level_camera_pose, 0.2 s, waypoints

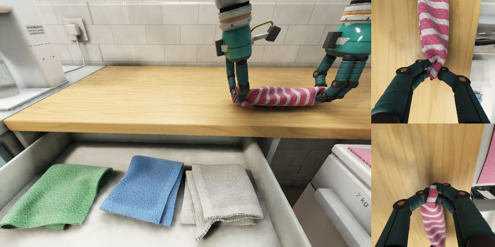R 337 150 360, 0 100 -2, -4 -2 -100, 0, tips 0 -10 146, 12 6 147, -12 6 146. L 134 150 364, 25 97 3, -3 4 -100, 0, tips 0 7 147, 12 -7 148, -12 -7 147. Base. Head 0 33. Camera 1062, 0 54 84, 100 0 0
R584537340500600498496498400000t500500500i500500500m500500500 L533538341525597503497504400000t500500500i500500500m500500500 B500500500 E500500

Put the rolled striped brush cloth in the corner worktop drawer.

R584535340500600497495497400000t500528484i500479489m500480489 L533536341525597503497504400000t500485493i500512495m500512495
